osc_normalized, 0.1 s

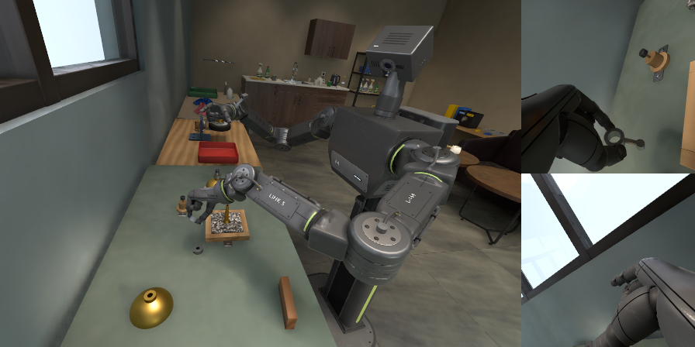R 525 -255 294, 19 97 -14, 95 -14 29, 61, tips 13 -11 103, 13 89 104, 5 37 62, -8 34 56, -17 33 50. L 619 33 91, 39 8 -92, -66 71 -22, 9, tips 13 -24 104, 14 -54 105, 6 -38 53, -9 -35 47, -18 -35 43. Base. Camera 645 559 512, -32 -83 -46, -95 30 11

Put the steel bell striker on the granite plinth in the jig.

[0.000, 0.000, 0.000, 0.000, 0.000, 0.000, -0.52, 0.000, 0.000, 0.000, 0.000, 0.000, 0.000, 0.000, 0.000, 0.000, 0.000, 0.000, 0.000, 0.000, 0.000, 0.000, -0.008, 0.012, 0.011, 0.085, -0.068, -0.053, 1.00, 0.000, 0.000, 0.000, 0.000, 0.000, 0.000, 0.000, 0.000, 0.000, 0.000, 0.000, 0.000, 0.000, 0.000, 0.000, 0.000, 0.000, 0.000]
